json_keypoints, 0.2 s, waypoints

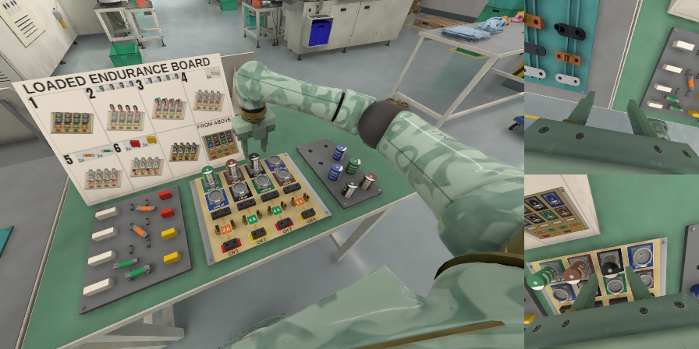R 561 -180 89, 1 0 -100, 4 -100 0, 49. L 415 436 164, 0 0 -100, 1 -100 0, 58. Base. Head -23 50. Camera 144 -29 494, 60 -25 -76, -39 -92 0
{"right": {"points": [560.1, -180.1, 209.0, 559.4, -146.0, 88.9, 562.3, -215.0, 89.2]}, "left": {"points": [415.7, 435.8, 283.5, 415.5, 397.1, 163.5, 414.9, 474.8, 163.6]}, "base": [0.0, 0.0, 0.000], "head": [-0.398, 0.865]}

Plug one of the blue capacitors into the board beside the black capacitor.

{"right": {"points": [491.7, -292.0, 229.0, 482.6, -259.3, 108.9, 501.4, -325.8, 109.2]}, "left": {"points": [414.4, 435.9, 283.5, 414.5, 396.9, 163.6, 414.4, 474.7, 163.5]}, "base": [0.2, 0.5, 0.000], "head": [-0.397, 0.865]}
